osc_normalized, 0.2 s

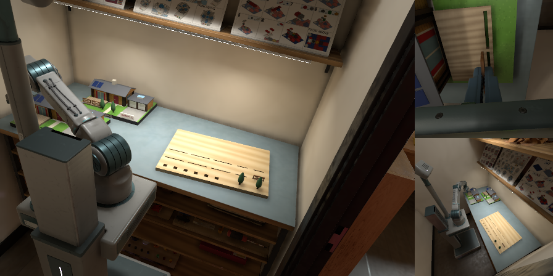R 349 657 75, 11 10 -99, -99 -2 -11, 3. Base. Camera -570 -437 854, 82 17 -55, 29 -94 15

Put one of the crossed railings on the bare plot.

[-0.002, 0.037, -0.045, 0.003, -0.002, 0.000, 1.00, 0.000, 0.000, 0.000]
